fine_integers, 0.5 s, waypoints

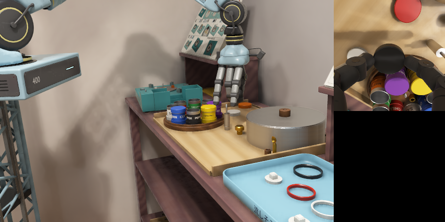R 689 345 109, 0 0 -100, -35 -94 0, 47, tips 0 -36 176, 30 101 174, 0 34 178, -30 101 174. Camera 700 -925 402, -20 95 -26, 98 18 -7
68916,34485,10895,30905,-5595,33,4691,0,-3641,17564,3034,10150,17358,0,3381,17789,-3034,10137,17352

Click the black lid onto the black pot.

59156,29617,14455,31334,-683,-6,3247,0,-2510,17362,3034,9849,17512,0,1827,17439,-3034,9727,17516
